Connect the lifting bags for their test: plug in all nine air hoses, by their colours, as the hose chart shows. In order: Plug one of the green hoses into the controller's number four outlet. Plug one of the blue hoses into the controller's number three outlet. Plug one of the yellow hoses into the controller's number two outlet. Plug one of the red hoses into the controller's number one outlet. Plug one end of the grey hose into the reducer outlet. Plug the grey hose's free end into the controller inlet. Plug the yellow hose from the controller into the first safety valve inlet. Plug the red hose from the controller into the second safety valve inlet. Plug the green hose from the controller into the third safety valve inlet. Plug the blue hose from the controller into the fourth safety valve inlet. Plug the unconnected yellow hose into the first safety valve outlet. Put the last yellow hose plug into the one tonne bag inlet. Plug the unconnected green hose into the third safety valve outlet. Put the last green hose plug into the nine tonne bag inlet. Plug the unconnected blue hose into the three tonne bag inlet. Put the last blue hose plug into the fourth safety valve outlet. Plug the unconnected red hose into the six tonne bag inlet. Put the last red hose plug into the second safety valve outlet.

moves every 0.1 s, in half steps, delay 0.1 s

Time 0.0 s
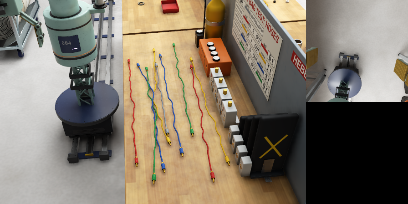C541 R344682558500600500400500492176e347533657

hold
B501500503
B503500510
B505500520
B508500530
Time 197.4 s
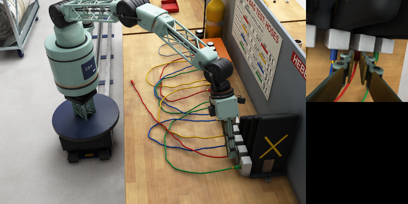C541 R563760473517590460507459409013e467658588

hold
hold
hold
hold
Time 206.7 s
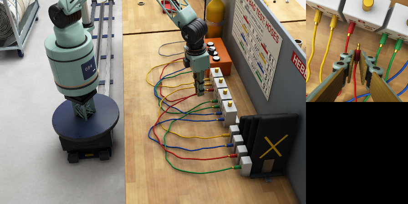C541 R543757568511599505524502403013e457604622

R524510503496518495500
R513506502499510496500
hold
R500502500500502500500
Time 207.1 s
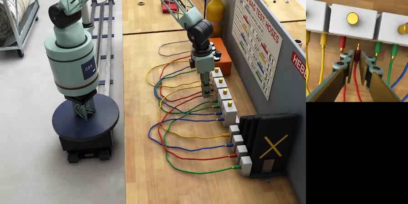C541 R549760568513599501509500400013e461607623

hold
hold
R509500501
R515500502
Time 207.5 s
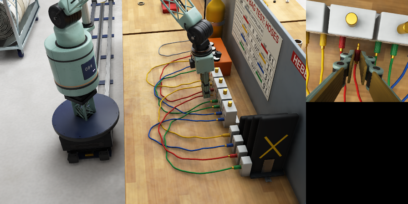C541 R549760568513599501508500400013e461607623

R520500502
R521500500
R521500502
R524502503
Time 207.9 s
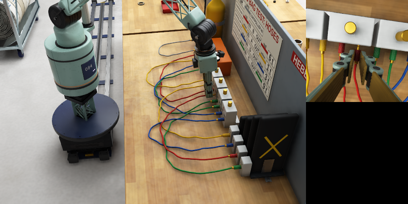C541 R553760568513599501508500400013e463609623

R524502503
R524502503
R522504504
hold
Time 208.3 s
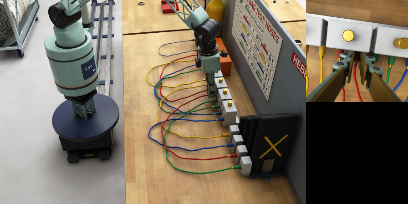C541 R556760568512599501508500400013e465611624

R507502502
R500502500
R496502501
R497502503
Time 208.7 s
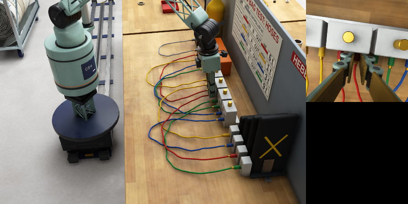C541 R556760568513599501508500400013e464610624

R497502503
hold
hold
R497502503501498502515
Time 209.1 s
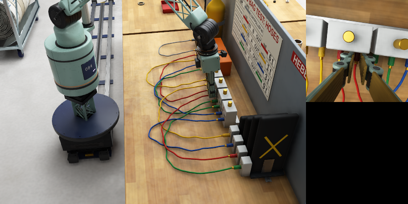C541 R556760568514599500508499400013e464610624

hold
hold
hold
hold
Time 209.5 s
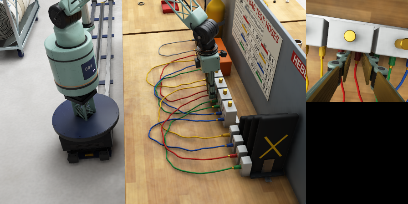C541 R555760569513599501508500400029e464610624

hold
R496490499
R487470500
R473448500
R460434500
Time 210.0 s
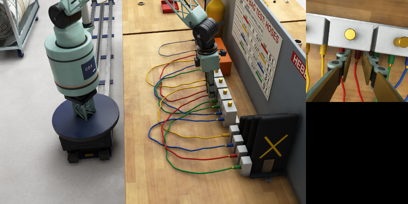C541 R554757569513599501508500400029e462608624

R446426502
R433426508
R426428510
R424430511502500501500
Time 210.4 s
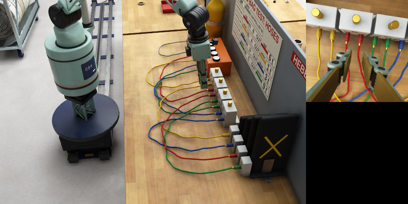C541 R543742569514599500508499400029e451595629

R424436511
R430442511
R444454509
R458466507
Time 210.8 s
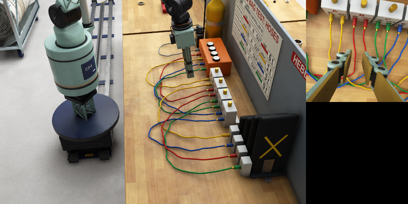C541 R527728572516599500508499400029e436581634

R472478504
R484488503
R492496500
hold
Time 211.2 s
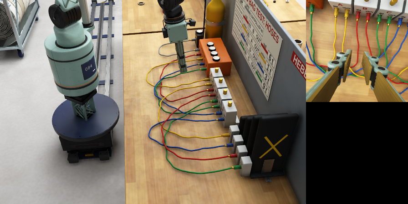C541 R520722573515599501508499400029e430577637

hold
R500500500
hold
hold
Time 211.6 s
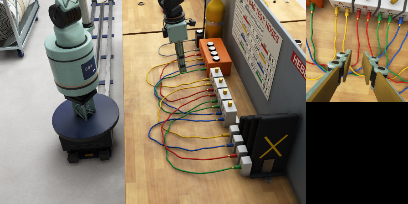C541 R519722573514599501508500400029e430577637

hold
hold
hold
hold
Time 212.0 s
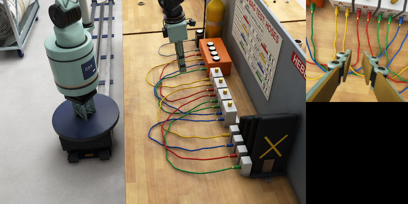C541 R519722573514599501508500400029e430577637

hold
hold
hold
hold
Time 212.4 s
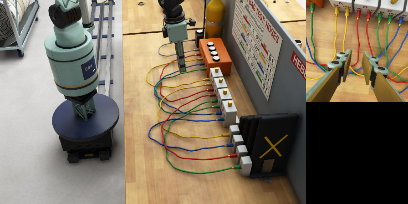C541 R519722573514599501508500400029e430577637

done
